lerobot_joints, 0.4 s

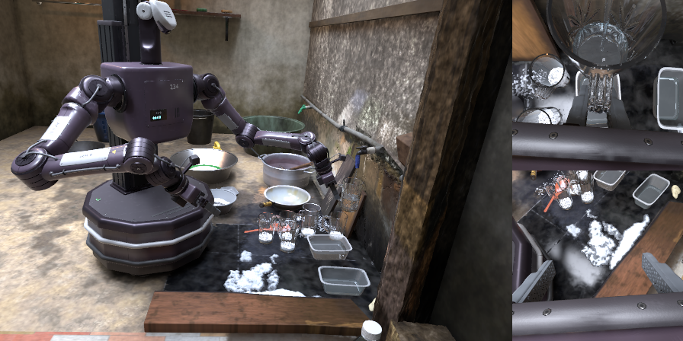R joints 34 50 -39 112 -70 1 -134, 432 -68 392, 6 70 -71, 100 -8 0, 110. L joints 14 39 8 75 -45 -60 -104, 564 543 287, 38 32 -87, 65 -76 0, 20. Torso joints 195. Camera 1195 -700 895, -62 70 -36, 74 68 6
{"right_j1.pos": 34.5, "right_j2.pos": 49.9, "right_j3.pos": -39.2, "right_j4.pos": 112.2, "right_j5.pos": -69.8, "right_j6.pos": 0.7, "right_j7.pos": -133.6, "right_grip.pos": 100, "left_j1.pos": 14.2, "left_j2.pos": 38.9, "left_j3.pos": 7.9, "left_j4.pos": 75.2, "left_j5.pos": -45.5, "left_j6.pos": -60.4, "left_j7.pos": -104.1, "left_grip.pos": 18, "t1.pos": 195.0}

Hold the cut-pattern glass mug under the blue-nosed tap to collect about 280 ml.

{"right_j1.pos": 34.4, "right_j2.pos": 49.9, "right_j3.pos": -39.2, "right_j4.pos": 112.3, "right_j5.pos": -69.8, "right_j6.pos": 0.7, "right_j7.pos": -133.6, "right_grip.pos": 100, "left_j1.pos": 13.6, "left_j2.pos": 39.1, "left_j3.pos": 7.8, "left_j4.pos": 75.9, "left_j5.pos": -44.9, "left_j6.pos": -60.3, "left_j7.pos": -104.0, "left_grip.pos": 0, "t1.pos": 195.2}
